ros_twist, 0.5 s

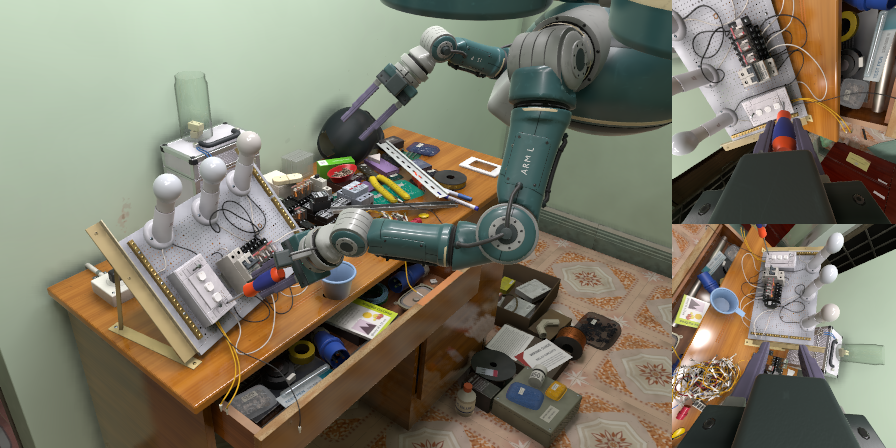R 439 96 431, 43 57 -69, 75 19 63, 42. L 348 453 274, 73 16 -66, -68 13 -72, 25. Camera -317 1025 909, 56 -65 -51, -75 -66 0

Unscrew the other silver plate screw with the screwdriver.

right_twist: {linear: {x: 0.000, y: 0.000, z: 0.000}, angular: {x: 0.00, y: 0.00, z: 0.00}}
right_gripper: {position: 0.042}
left_twist: {linear: {x: -0.001, y: -0.002, z: 0.000}, angular: {x: 0.35, y: 0.06, z: -0.31}}
left_gripper: {position: 0.000}
